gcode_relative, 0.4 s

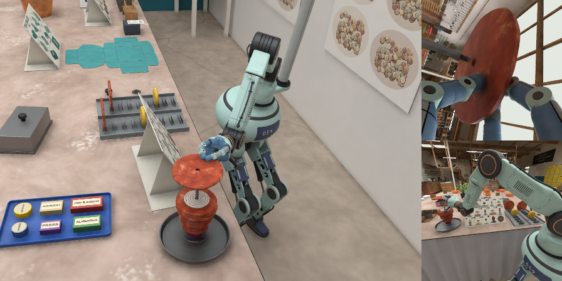R 395 -641 297, 48 -84 25, -12 23 97, 5, tips 0 -17 146, 5 4 146, -6 4 146. Base. Camera 1196 -1258 1060, -65 51 -56, 58 81 6

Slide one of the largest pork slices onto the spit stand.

G91 G1 X-0.2 Y2.8 Z-5.1 A-2.7 B-1.3 C0.0 S0.5
